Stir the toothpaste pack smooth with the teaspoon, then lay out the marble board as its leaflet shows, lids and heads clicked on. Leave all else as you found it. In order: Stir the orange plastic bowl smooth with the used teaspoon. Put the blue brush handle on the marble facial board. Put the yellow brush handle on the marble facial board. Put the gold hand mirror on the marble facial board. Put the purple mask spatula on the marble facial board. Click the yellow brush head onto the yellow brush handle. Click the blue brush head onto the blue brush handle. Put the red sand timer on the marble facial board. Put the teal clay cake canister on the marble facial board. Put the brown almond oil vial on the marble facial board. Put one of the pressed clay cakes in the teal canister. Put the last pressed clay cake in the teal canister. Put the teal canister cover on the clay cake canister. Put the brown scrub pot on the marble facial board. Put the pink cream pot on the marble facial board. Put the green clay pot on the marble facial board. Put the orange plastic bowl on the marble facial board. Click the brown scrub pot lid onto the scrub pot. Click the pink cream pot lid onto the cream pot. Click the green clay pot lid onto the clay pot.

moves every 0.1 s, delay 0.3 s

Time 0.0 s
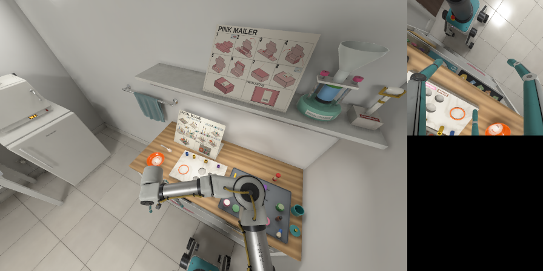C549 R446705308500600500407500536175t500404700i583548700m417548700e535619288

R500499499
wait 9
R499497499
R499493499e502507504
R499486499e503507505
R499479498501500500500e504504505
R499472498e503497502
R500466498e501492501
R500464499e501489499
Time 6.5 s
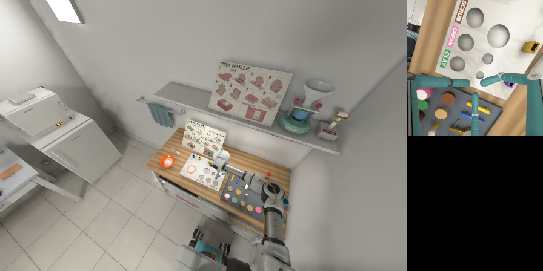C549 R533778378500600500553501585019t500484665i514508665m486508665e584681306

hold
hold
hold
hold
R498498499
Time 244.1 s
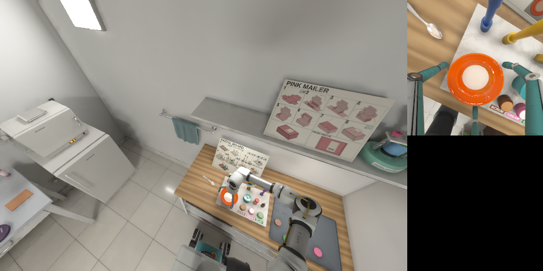C549 R547779336499600500590501456151t500418700i571541699m429541700e615676287

R538483461499518500500t500512500i490494500m509494500
R547491453499520500500t500512500i489494500m509494500e541489447
R551496448499521500500t500512500i489494500m510495500
R553498448500521499500t500512500i489494500m510495500
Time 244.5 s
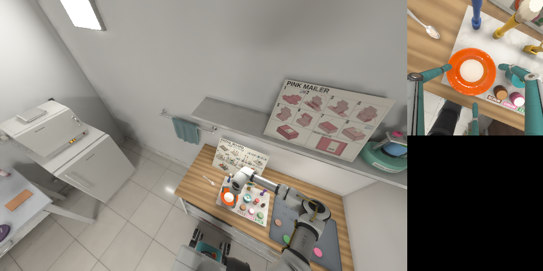C549 R552772332499600500585501447129t500430700i561535699m438536700e619672283

R555499449500521499500t500512500i489494500m510495500
R558499453500521499500t500512500i490494500m510494500
R561499458499521500500t500512500i490494500m510494500
R564499463499522500500t500512500i490494500m510494500
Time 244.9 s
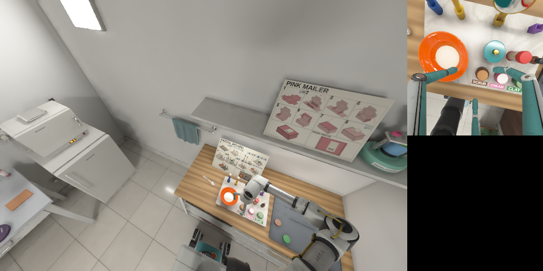C549 R568771317499600500571501430098t500446700i547528699m450529700e632669266

R567499469499522499500t500510500i490494500m510494500e516492430
R569498475500521499500t500505500i496497500m509494500
R571498481500521499500t500503500i497498500m505497500
R572500485500521499500t500502500i498499500
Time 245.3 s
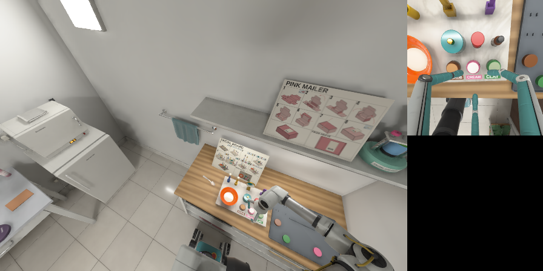C549 R588771304499600500553501415068t500462700i534520699m463522700e641668243

R573502487499521499500t500508498i491495498m507496498
R568511487499521499500t500500499i499500500m502499500
R559523487500521499500t500498500
R544531488500518499500
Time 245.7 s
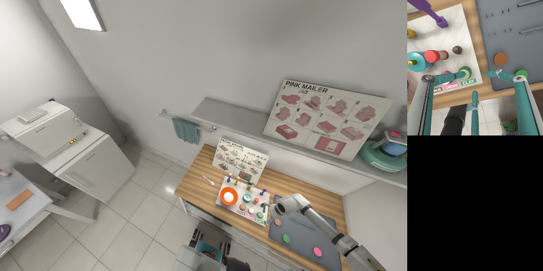C549 R610771299500600500532501405056t500466700i530517699m469517700e643666224

R527532491500513499500t500499501m499501500
R513524495500508499500
hold
hold
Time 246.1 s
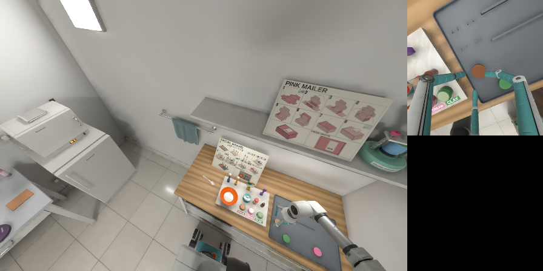C549 R628778295500600500511500401054t500466699i529517699m471516700e643667216

hold
hold
R499507500501500500500
R499514501e500503506
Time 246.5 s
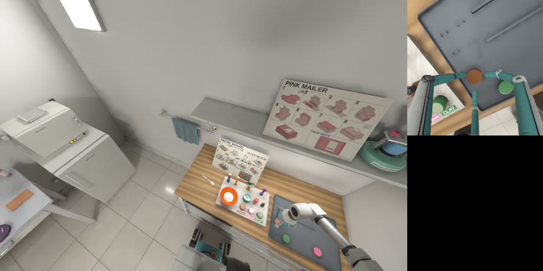C549 R630783294500600500506500400054t500466700i529517699m471517700e643668217

R499517501e500504507
R499513501e500503506
R499507500e500502503
hold
hold
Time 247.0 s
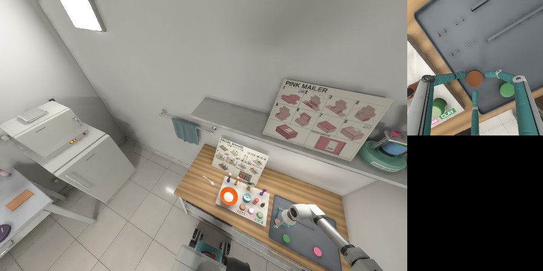C549 R630786294500600500506500400054t500466700i529517699m471517700e643669218

Rt500503500i498498500m503498500
Rt500505500i496497500m504497500
Rt500505500m505497500
Rt500505500i496498500m505498500
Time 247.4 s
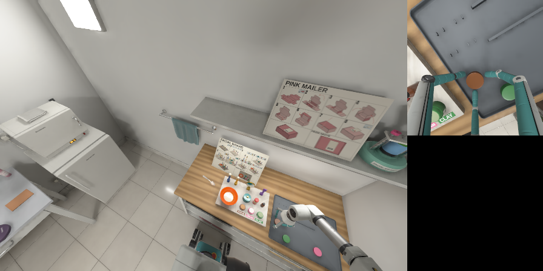C549 R631788294500600500506500400054t500466700i529517699m471517700e643669219

Rt500505500i496498500m505498500
Rt500505500i496498500m505497500
Rt500503499i496497499m504497499
Rt500508497i489493496m511493496
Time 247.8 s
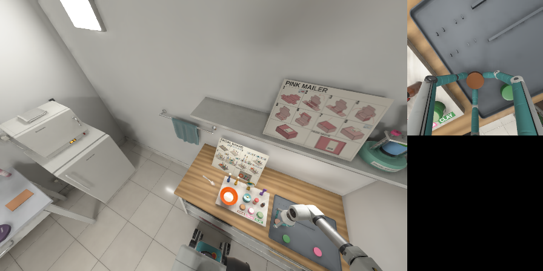C549 R631788294500600500506500400043t500472700i525514700m476514700e643669219

Rt500513496i482490494m517489494
Rt500514496m518489494
Rm517490494
Ri483490495
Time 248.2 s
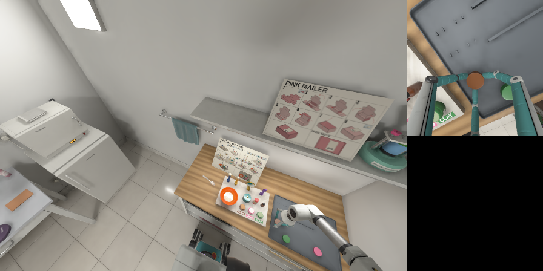C549 R631788294500600500506500400039t500474699i524513699m478513699e643669219

Rm518490494
hold
hold
R498492500
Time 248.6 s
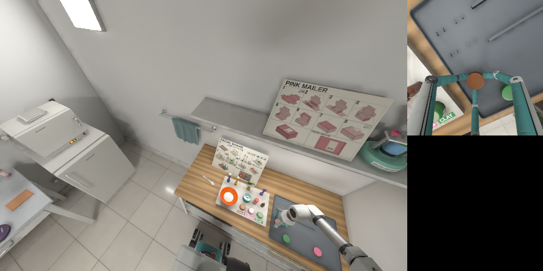C549 R631788294500600500506500400039t500475699i523513699m478513699e643669219

R496483500500499500500
R489468504501495500500
R478458508501491500500
R461461514501487500500
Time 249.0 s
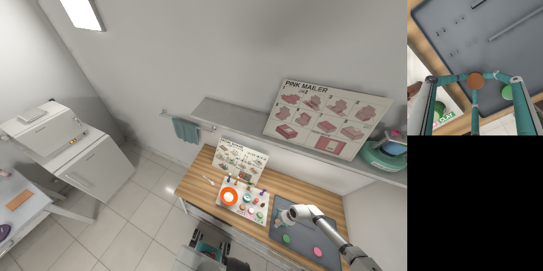C549 R630788294500600500506500400039t500475699i523513699m478513699e643669219

R447471520500486500500
R436484524500485500500e499499538
R431492527500485500500e498499547
R429497527500484500500
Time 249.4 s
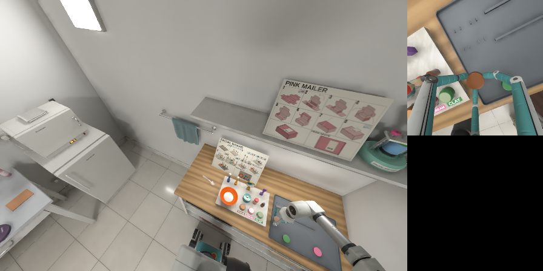C549 R623777297500600502515502401039t500475699i523513699m478513699e643667217

R429498527500484500500
R429498527500484500500
R429499527501484501500
R431500526501485501500
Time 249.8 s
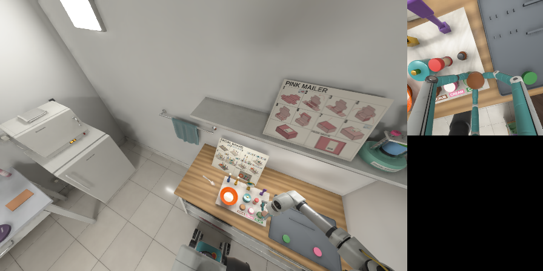C549 R603774306500600501532501405039t500475699i523513699m478513699e642667231

R436501524501486500500e480506555
R450505518501489500500
R467508512501492500500
R482508505
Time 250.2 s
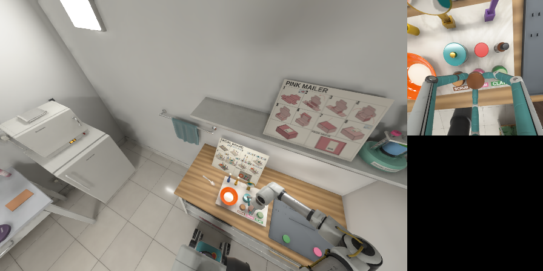C549 R581774314499600502547502412039t500475699i523513699m478513699e638669250

R492505501
hold
hold
hold
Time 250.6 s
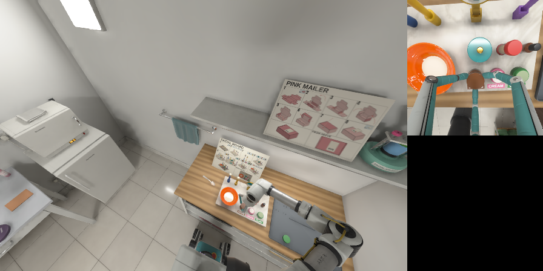C549 R571777318499600502555502416039t500475699i523513699m478513699e634671261

hold
R499500500
R499502500
R499503500
R499504500
R499504499
R499505499
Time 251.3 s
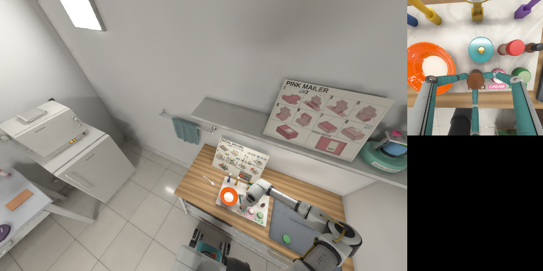C549 R571777318499600503555503416039t500475699i523513699m478513699e633671262

R499505499
R499504500
R499499500t500512497i482491494m517491494
hold
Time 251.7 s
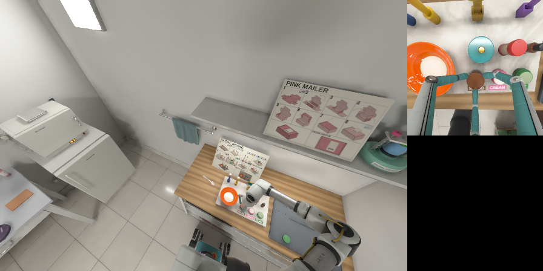C549 R571779318499600503555503416039t500475699i523513699m478513699e633672262

hold
R499499499
hold
hold
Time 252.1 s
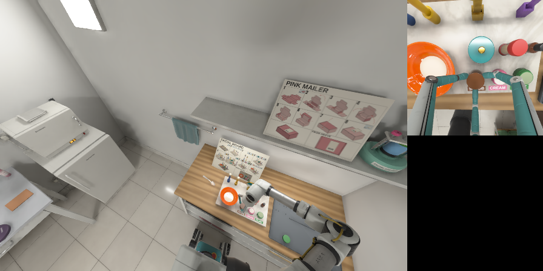C549 R571779318499600502555502416038t500475699i523513699m478513699e633672262

R499495499
R499493499
R499492500
hold
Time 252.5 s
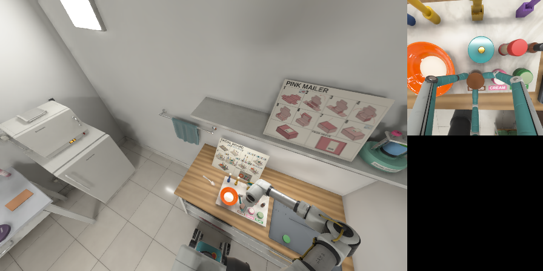C549 R571779318499600502555503416039t500475699i523513699m478513699e633672262

hold
hold
hold
R498499499500500501500
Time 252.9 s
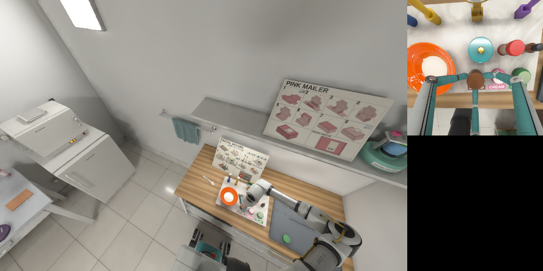C549 R571777318499600503555503416039t500475699i523513699m478513699e633671262

R499500499
R499502499501500502500
R499503499
R499504499
R498504499
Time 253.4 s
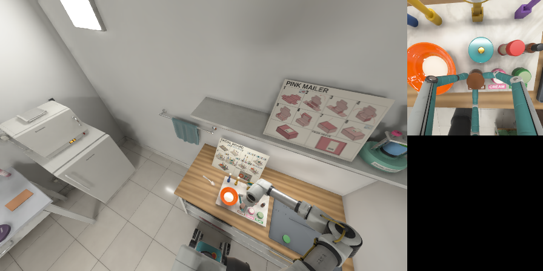C549 R571777318498600503555503416039t500475699i523513699m478513699e633671261

R499504499
R499504500
R499504500
R499499499
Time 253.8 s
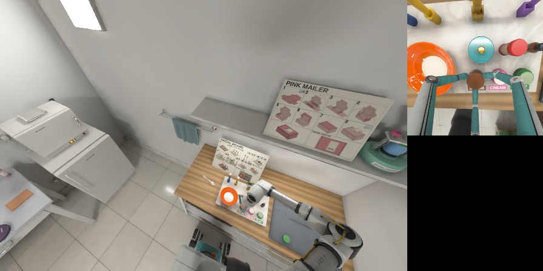C549 R571779318497600503555505416039t500475699i523513699m478513699e634672260

R499498499
hold
hold
hold
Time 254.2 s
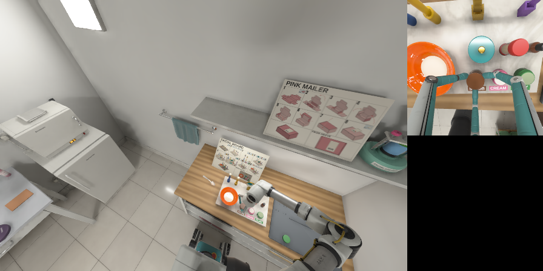C549 R571779318497600503555504416038t500475699i523513698m478513698e634673261

hold
Rt500510498i485492496m515493496
Rt500504499i494497499m506497499
Rt500499500i501500500m499500500
Rt500499500i501501500m499500500
Rt500499500i501501500m499501500
Rt500498500i501501500m499501500
Rt500497500i503502500m497502500
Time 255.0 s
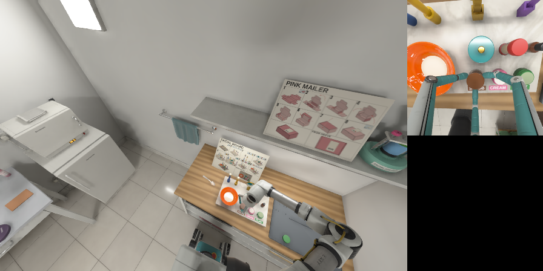C549 R571779318497600503555504416042t500473699i525514699m477514699e634673260

Rt500497500i502501500
Rt500497500
Rm498501500
Ri501501500
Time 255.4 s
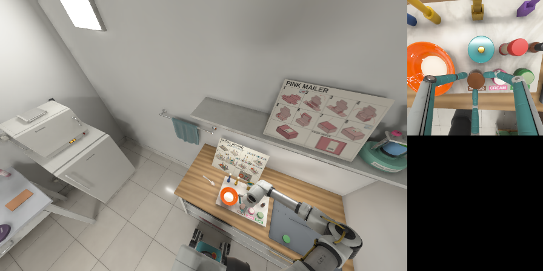C549 R571779318497600503555504416047t500470699i527515699m474515699e634673260

Rt500499500
R499498500
R499496500499500499500i501500501m499500501
R499494500498500498500
R498493500497500497500
R498493500t500501500i498499500m502499500
R498494499498500498500t500506501i493496500m507496500
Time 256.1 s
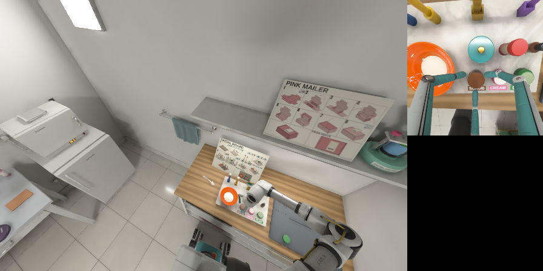C549 R571779318497600503555504416052t500467699i528517699m472516699e634673260

R498495499t500511501i489494500m511494500
R499497499t500512500i489494500m511494500
R499499499t500503499i497498499m503498499
R499502499t500507498i491495497m509495497
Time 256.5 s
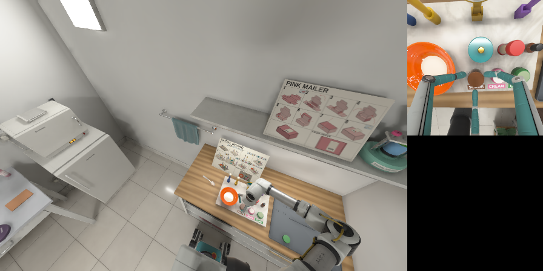C549 R571777318500600501555501416048t500469699i527515700m474515700e633672263

R499505499t500504500i497498500m503498500
R499508499t500504499i495497499m505497499
R499509500t500498501i502501502m498501502
R499511500t500501500i499499500m501499500
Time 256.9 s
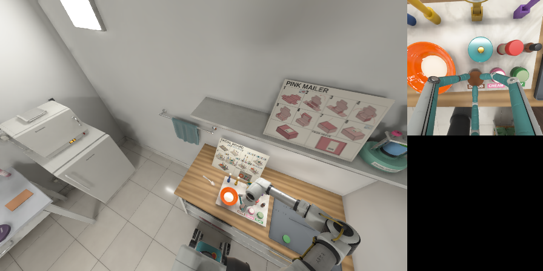C549 R571777318500600500555500416026t500479699i516509699m484509699e633671263

R499514500t500506499i492496498m508495498
R499514499t500511497i486492495m514492495
Rt500512497i485490495m515490495
Ri491494497
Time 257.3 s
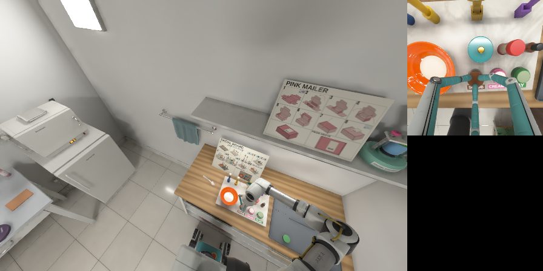C549 R571778318500600500555500416018t500484698i513508698m487508698e633672264

Rt500504500i497499499m503499499
Rt500501501i500501501m500501501
Rt500499502i502503502m498503502
R502510494t500498502i503503502m497503502
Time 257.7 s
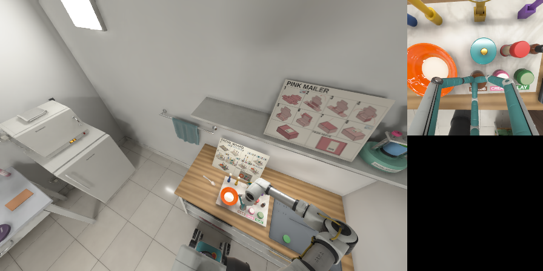C549 R571779319499600502555502416000t500491696i504501695m496501695e633673264

R502503494t500497502i504504502m496504502
R502493494t500495503i507506503m493506503
R505487493498504499500t500488504i514509504m486510504
R509483492499509499500t500484502i517510503m483511503
R520482486500520500500t500481500i517510501m483510501
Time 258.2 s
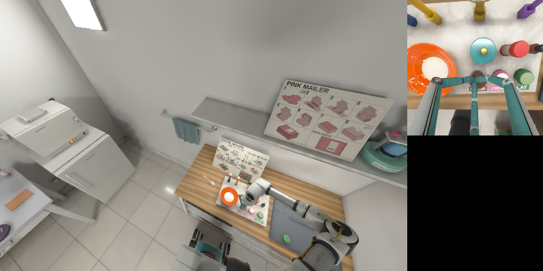C549 R572779319499600502555502416002t500489696i506502696m494501696e634673263

R534485478500531500500t500488500
R548490470500541500500t500495500e522492442
R557494465500546500500e520491436
R561497462499549500500
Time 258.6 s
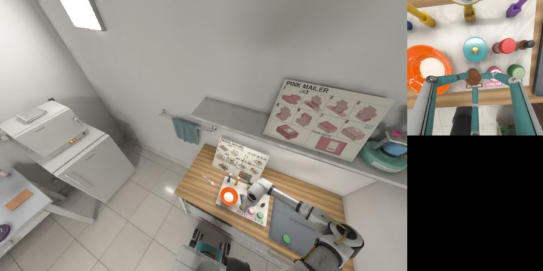C549 R574775316500600500548500412043t500471700i524514700m476514700e635671259

R562499461499550500500
R563499461499550500500
R563499461500550499500
R563498461500550499500
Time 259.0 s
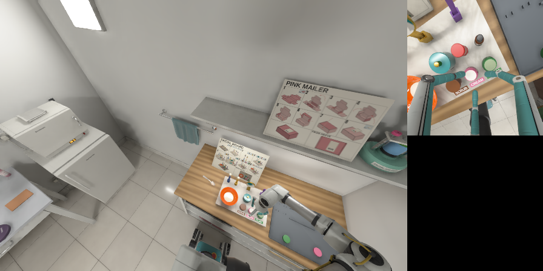C549 R590773307500600500503500400055t500466700i529517700m471517700e641668241

R563499461500551499500
R563499461500551499500
R563499462500551500500
R563498462500550500500
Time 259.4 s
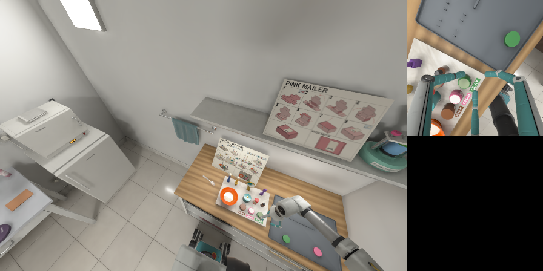C549 R610773295500600500451500413055t500466700i529517700m471517700e643667219

R562498461500550500500
R563498461499550499500
R563498461499550499500
R563499462500550499500
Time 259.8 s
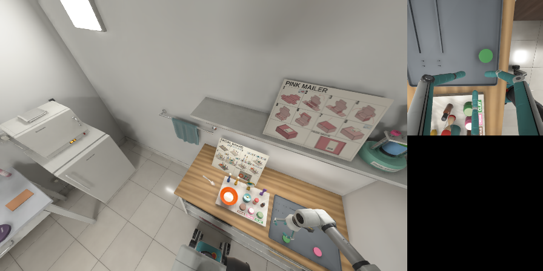C549 R630773284500600500412500452055t500466700i529517700m471517700e641665202

R563499462500551500500
R562499462500551499500
R562501461500550499500
R557510464500549499500
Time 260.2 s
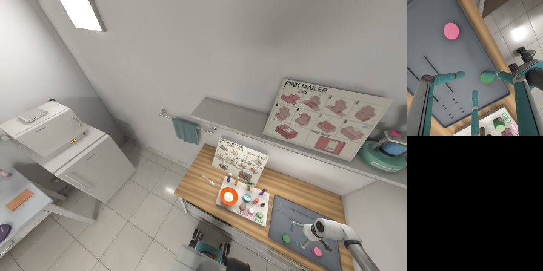C549 R650773272500600500400500505055t500466700i529517700m471517700e638663191

R550520469500547499500
R535526478500538500500
R521526487500528499500
R509519494500516499500
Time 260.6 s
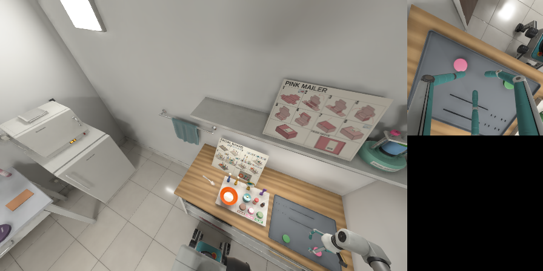C549 R670774260500600500417500556055t500466700i529517700m471517700e637662186

R502510497500508499500
hold
hold
hold
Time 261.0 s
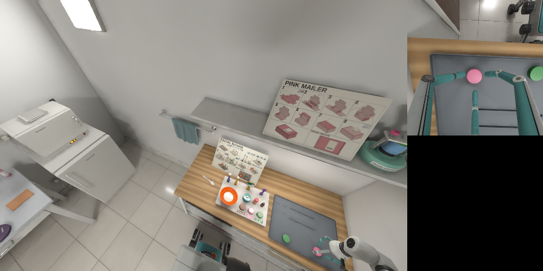C549 R679782255500600500442500582055t500466700i529517700m471517700e637663189

hold
hold
R498498500
R497498500
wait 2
R498498500
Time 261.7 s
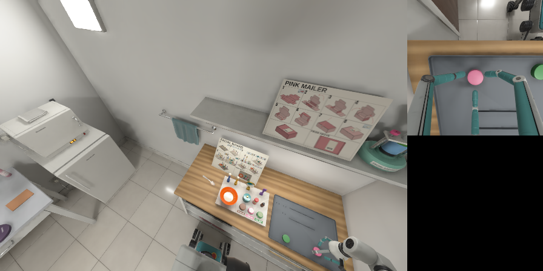C549 R679783255500600500444500583055t500466700i529517700m471517700e637664189

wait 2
R498506500
R498513499500501500500
R498515499
R498512499
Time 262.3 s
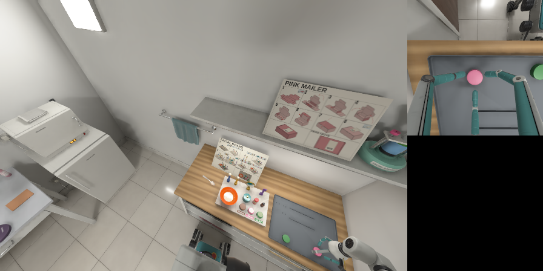C549 R679783255500600500444500583055t500466700i529517700m471517700e637664189

R498507498
hold
R498500499
Rt500503500i498499500m502498500
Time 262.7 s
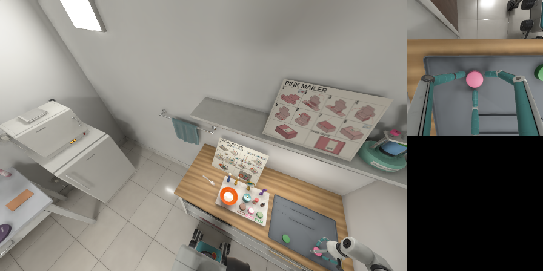C549 R679787255500600500445500584055t500466700i529517700m471517700e638665191

Rt500505500i496497500m504497500
Rt500505500i496497500
Rt500505500i496497500m505498500
Rt500505500i495498500m505498500
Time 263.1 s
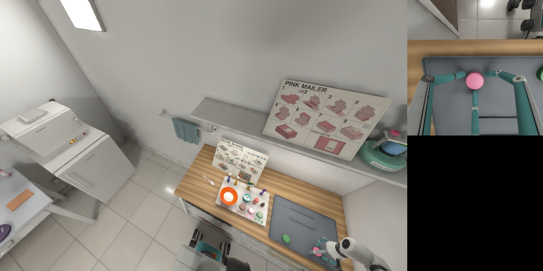C549 R679788254500600500445500584054t500466700i529517700m471517700e638665192

Rt500505500i495498500
Rt500502499i498499499m502499499
Rt500506498i492495497m509494497
Rt500511497i486491495m516490495
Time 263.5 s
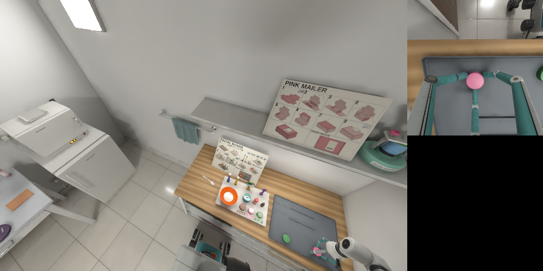C549 R679788254500600500445500584042t500472700i524514700m476514700e638665192

Rt500514496i482490494m519489494
hold
hold
R498491500
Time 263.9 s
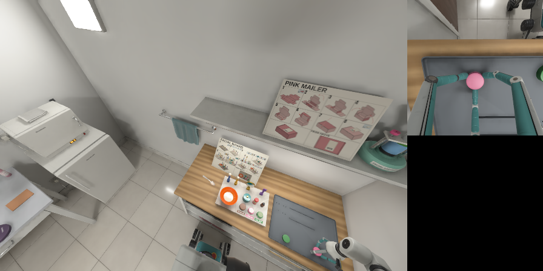C549 R679788254500600500445500584040t500474699i523513699m477513699e638665192

R497482501500498500500m518489494
R490468505500494500500
R481458510500489500500
R466461520500485500500
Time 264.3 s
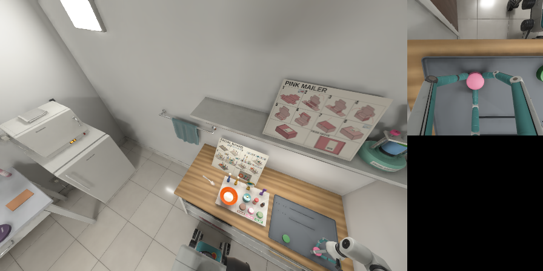C549 R679788254500600500445500584039t500475699i523513699m477514699e638665191

R452470528500482500500
R442483534499481500500
R438492537499481501500
R436496539500481501500
